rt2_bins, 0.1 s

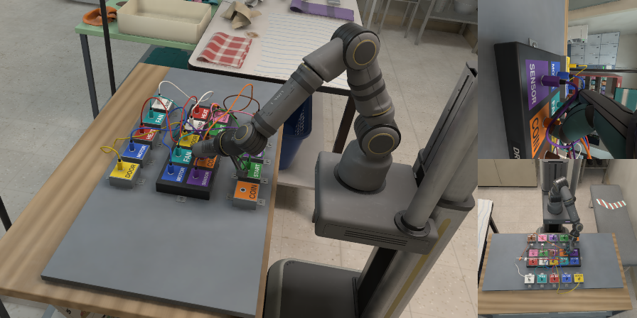R 511 63 70, 16 -64 -75, 98 22 2, 1, tips 9 29 104, 13 49 106, 5 37 55. Base. Camera 345 915 780, 6 -77 -63, -98 -15 9

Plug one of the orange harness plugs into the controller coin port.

0 127 130 131 128 128 128 214 129 126 129 128 130 128 128 127 130 128 128 128
